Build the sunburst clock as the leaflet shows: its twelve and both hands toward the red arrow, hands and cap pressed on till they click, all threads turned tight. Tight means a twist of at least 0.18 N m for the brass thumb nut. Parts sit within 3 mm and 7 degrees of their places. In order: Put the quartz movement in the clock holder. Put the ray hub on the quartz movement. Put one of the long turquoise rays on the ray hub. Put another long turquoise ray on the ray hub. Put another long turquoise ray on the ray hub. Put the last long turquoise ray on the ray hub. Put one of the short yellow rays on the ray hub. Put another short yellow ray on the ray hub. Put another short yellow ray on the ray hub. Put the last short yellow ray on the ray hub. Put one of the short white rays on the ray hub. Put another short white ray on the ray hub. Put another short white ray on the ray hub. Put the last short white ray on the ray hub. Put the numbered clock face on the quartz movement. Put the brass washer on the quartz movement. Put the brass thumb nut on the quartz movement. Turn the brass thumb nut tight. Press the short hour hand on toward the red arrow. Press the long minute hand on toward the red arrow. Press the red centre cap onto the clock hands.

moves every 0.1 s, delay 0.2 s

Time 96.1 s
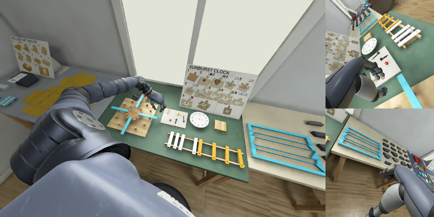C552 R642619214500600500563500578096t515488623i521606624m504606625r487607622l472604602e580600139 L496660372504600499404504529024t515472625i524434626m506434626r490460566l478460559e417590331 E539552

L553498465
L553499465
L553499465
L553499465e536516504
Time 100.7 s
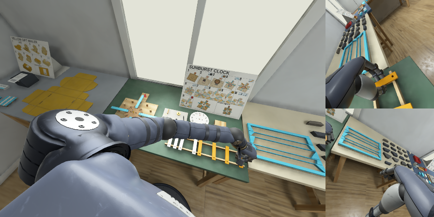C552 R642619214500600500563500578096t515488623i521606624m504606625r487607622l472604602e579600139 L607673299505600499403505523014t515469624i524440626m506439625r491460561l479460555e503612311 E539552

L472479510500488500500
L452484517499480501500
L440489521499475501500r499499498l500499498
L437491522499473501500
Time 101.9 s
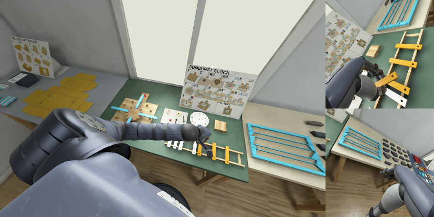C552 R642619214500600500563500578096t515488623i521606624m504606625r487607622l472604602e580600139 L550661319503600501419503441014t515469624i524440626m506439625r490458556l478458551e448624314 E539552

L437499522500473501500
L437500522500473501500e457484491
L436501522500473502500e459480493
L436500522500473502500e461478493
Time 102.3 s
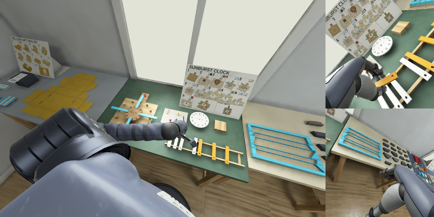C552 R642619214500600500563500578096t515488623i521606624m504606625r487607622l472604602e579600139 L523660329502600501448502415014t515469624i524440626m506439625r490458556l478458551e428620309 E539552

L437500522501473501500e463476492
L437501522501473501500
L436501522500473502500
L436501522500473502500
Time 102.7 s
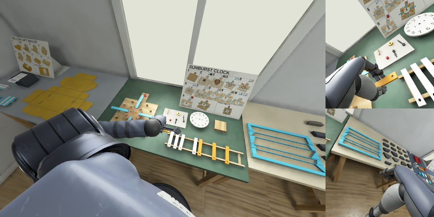C552 R642619214500600500563500578096t515488623i521606624m504606625r487607622l472604602e579600139 L497659338501600502485502401014t515469624i524440626m506439625r490458556l478458551e411610306 E539552

L436502522501473501500e474471493
L436502522501473501500e477471494
L436502522501472501500e481475492
L437503521501472501500e484482488
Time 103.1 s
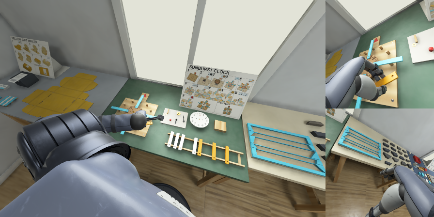C552 R642619214500600500563500578096t515488623i521606624m504606625r487607622l472604602e580600139 L470659347499600503523503403014t515469624i524440626m506439625r490458556l478458551e398598303 E539552

L440505520501474501500e488489486
L447506518501478501500e493496487
L465511511500485501500e498502491
L483516504
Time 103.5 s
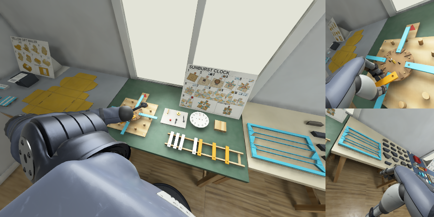C552 R642619214500600500563500578096t515488623i521606624m504606625r487607622l472604602e580600139 L445660356498600504558504419014t515469624i524440626m506439625r490458556l478458551e391589298 E539552

L495512501500498501500
hold
hold
L500500500
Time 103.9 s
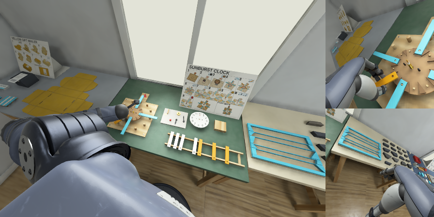C552 R642619214500600500563500578096t515488623i521606624m504606625r487607622l472604602e580601139 L435665359497600503569505427014t515469624i524440626m506439625r490458556l478458551e391591296 E539552

L500501500500499500500
L500504501500497500500
L500507501500496500500
L500508500500497500500
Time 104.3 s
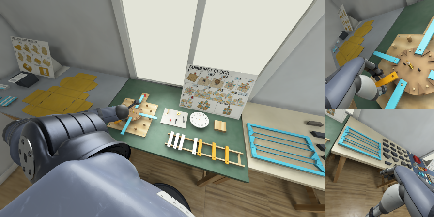C552 R642619214500600500563500578096t515488623i521606624m504606625r487607622l472604602e579601139 L435666359497600504570505428014t515469624i524440626m506439625r490458556l478458551e391591296 E539552

L500507500
L500504500
hold
hold
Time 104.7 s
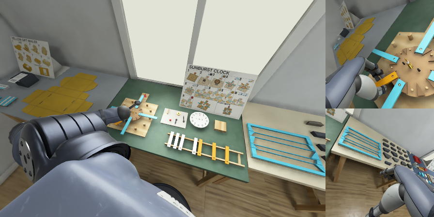C552 R642619214500600500563500578096t515488623i521606624m504606625r487607622l472604602e579600139 L435669359497600504572505431014t515469624i524440626m506439625r490458556l478458551e393595295 E539552

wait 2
Lt501495499i499503499m500502499r500499500
Lt500501500i500501500m500501500r500500499
Lt500502500i500498500m500498500r500501500
Lt500503500i500497500m500497500r500501500
Lt500503500i500496500m500496500
Lt500503500i500494500m500496500r500500502l500501501
Lt500501500r500499504l501503503
Lr500501505l500501504
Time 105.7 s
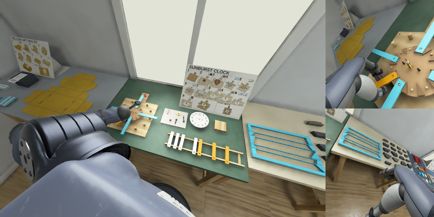C552 R642619214500600500563500578096t515488623i521606624m504606625r487607622l472604602e579600139 L435669359497600503572505431020t515472625i524437626m506436626r490459556l478458551e393595295 E539552

Ll500501503
Li500501500r500501506l500500502
Ll500500503
hold
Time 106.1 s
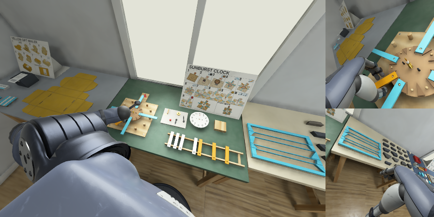C552 R642619214500600500563500578096t515488623i521606624m504606625r487607622l472604602e579600139 L435669359497600503572505431025t514473625i524433626m506434626r490460561l478460555e393595295 E539552

Lr500500502l500500503
hold
Ll501500501
L502495499500501500500l501500501
L506486498500503500500
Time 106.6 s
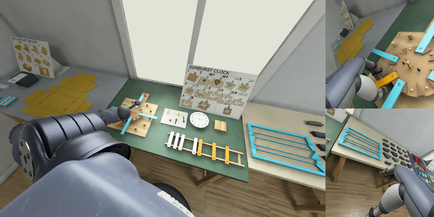C552 R642619214500600500563500578096t515488623i521606624m504606625r487607622l472604602e579600139 L435669359497600504572505431024t514473625i524434626m506434626r490460566l478460558e393595295 E539552

L519482493499510500500l500501501e496489508
L539485486499520500500e500492513
L554491481499527500500e506499515
L559493479499529500500e510506515
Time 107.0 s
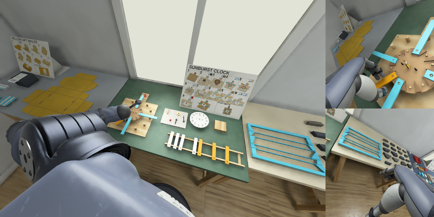C552 R642619214500600500563500578096t515488623i521606624m504606625r487607622l472604602e580600139 L439664358497600503567504426024t514473625i524434626m506434626r490460566l479461559e392592297 E539552

L560495479498530500500e513512513
L561497479498531499500e516517511
L561498478499531499500e519520509
L561498478499530499500
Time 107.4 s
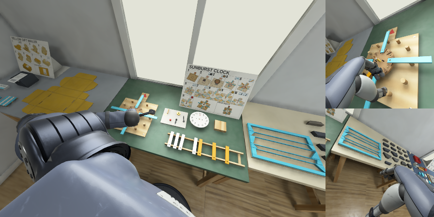C552 R641619214500600500563500578096t515488623i521606624m504606625r487607622l472604602e579600139 L462660349497600503532503405024t514473625i524434626m506434626r490460566l478461560e396594303 E539552

L561498479499531499500
L561498479499531499500
L561499479499531498500
L562500478499531498500
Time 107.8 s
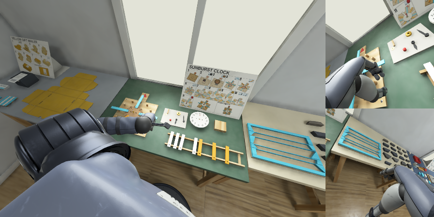C552 R642619214500600500563500578096t515488623i521606624m504606625r487607622l472604602e580600139 L488660340498600502488502401024t514473625i524434626m506434626r490460566l478461560e405604306 E539552

L562500478499531499500e536518514
L562499478499531499500e539516516
L561500479499531498500e541514516
L561501479499531498500e543512516
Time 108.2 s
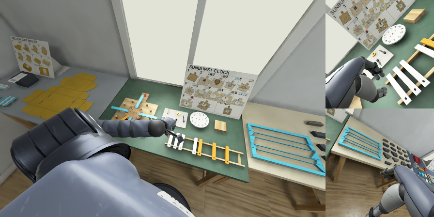C552 R642619214500600500563500578096t515488623i521606624m504606625r487607622l472604602e580600139 L514659331500600501446501416024t514473625i524434626m506434626r490460566l478461560e419613311 E539552

L561500479499530498500e546508516
L562500478500530498500e550504516
L562501478500531498500e552501515
L562502479500531498500
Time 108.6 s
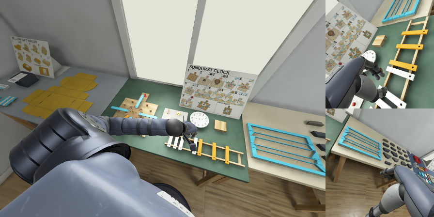C552 R642618214500600500563500578096t515488623i521606624m504606625r487607622l472604602e580600139 L540659322501600500415501448024t514473625i524434626m506434626r490460566l478461560e438618318 E539552

L561502479500531498500
L561502478500531498500
L559503479500529498500
L555505481500527498500
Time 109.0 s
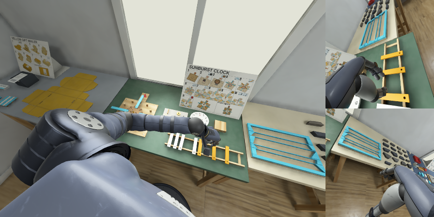C552 R642619214500600500563500578096t515488623i521606624m504606625r487607622l472604602e579600139 L565660313503600500400503491024t514473625i524434626m506434626r490460566l478461560e461618323 E539552

L543508486499521498500
L525512492499512498500
L510511497
L502506499500501499500
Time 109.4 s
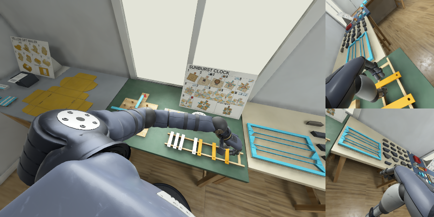C552 R641619214500600500563500578096t515488623i521606624m504606625r487607622l472604602e579600139 L587663305504600499404504529024t514473625i524434626m506434626r490460566l478461560e484612324 E539552

hold
hold
hold
L500509500
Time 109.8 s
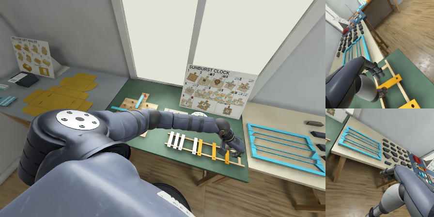C552 R642619214500600500563500578096t515488623i521606624m504606625r487607622l472604602e580600139 L590666304505600498406505533024t514473625i524434626m506434626r490460566l478461560e487612323 E539552

L500517500
L500518499
L500514500
L500508500
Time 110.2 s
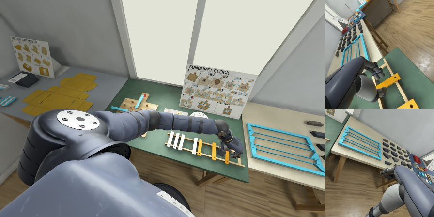C552 R642619214500600500563500578096t515488623i521606624m504606625r487607622l472604602e579600139 L590669304505600498406505533024t514473625i524434626m506434626r490460566l478461560e487613322 E539552

hold
hold
hold
hold
Lt501495500i500506500m500505500
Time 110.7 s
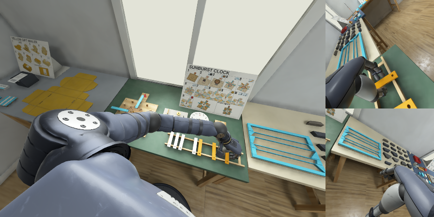C552 R642619214500600500563500578096t515488623i521606624m504606625r487607622l472604602e579600139 L590673304505600498406505533024t514473625i524434626m506434626r490460566l478461560e488614320 E539552

Lt501494500i500507500
Li500508499m500506500
Li500506499m500506500
Li499503499m500501499
Lt501493498i499504499m500502499r500500499l501500499
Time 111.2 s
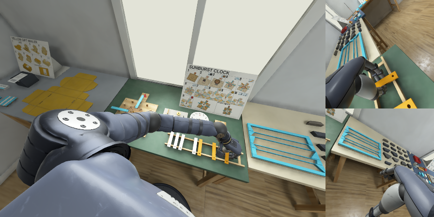C552 R642619214500600500563500578096t515488623i521606624m504606625r487607622l472604602e579600139 L590673304505600498406505533016t515470625i524440626m506439626r490460566l478461560e488614320 E539552

Lt501488496i499505498m500503497r500500497l501500497
Lm500504498
Lt501489497i499506498r500500497l501500497
Lt501490498r500500497l501499497
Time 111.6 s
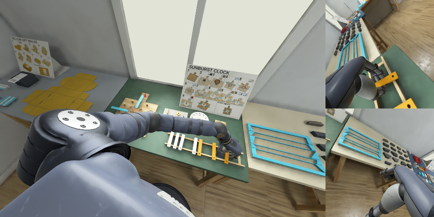C552 R642619214500600500563500578096t515488623i521606624m504606625r487607622l472604602e579600139 L590673304505600498406505533014t515469624i524440626m506439625r490460564l479461558e488614320 E539552

Lr500500497
hold
Lr500500497l500500498
L499498500
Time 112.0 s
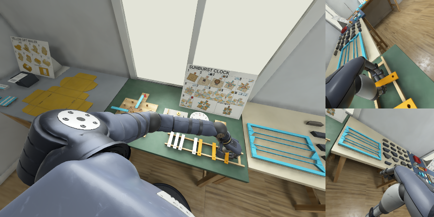C552 R642619214500600500563500578096t515488623i521606624m504606625r487607622l472604602e579600139 L590673304505600498406505533014t515469625i525441626m506439625r490460561l479460555e488614320 E539552

L498489501500501500500
L492480503500503500500r500499498l500499498
L475477511500512500500
L456481520501521501500
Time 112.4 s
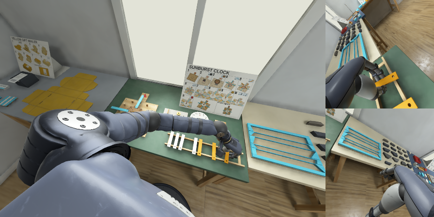C552 R641619214500600500563500578096t515488623i521606624m504606625r487607622l472604602e579600139 L589670304505600498406505534014t515469625i525441626m506439625r491460559l479460553e487614321 E539552

L445486526501526501500t502490497r499499499l500499499
L441491526500528501500
L441493526500528501500
L441494526500529501500r500498499
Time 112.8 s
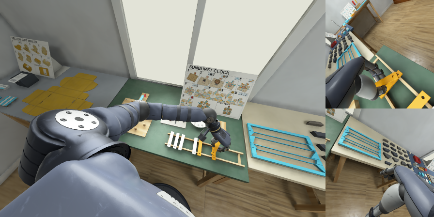C552 R642619214500600500563500578096t515488623i521606624m504606625r487607622l472604602e580600139 L571663312504600499420504560014t515469625i525441626m506439625r490459557l479459551e475609331 E539552

L441495526500529501500
L441496526499529501500
L441497527499529501500
L440498527500528502500
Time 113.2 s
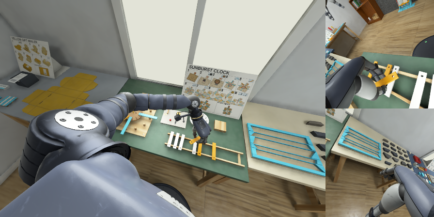C552 R642619214500600500563500578096t515488623i521606624m504606625r487607622l472604602e579600139 L546661323503600498451503587014t515469625i525441626m506439625r490457556l478458551e460603337 E539552

L440498526500528502500e478483508
L440499526499529501500e479482508
L441499527499529501500
L440500527499529502500
